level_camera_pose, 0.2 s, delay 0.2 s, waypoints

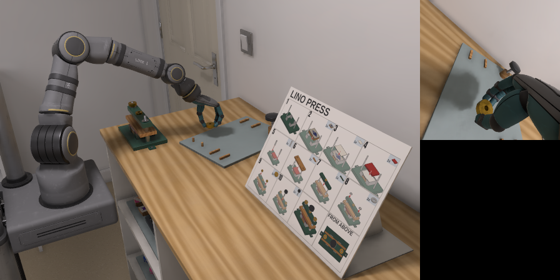R -45 638 1458, 0 100 0, 98 0 17, 23, tips 13 21 104, 20 56 106, 5 57 106. Base. Camera 1652, -3 43 90, 100 7 0
R489660615500600500598500517023t500500500i500500500m500500500 B500500500

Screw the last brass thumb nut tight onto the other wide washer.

R468644616500600500583500556009t501512497i499494499m500494498
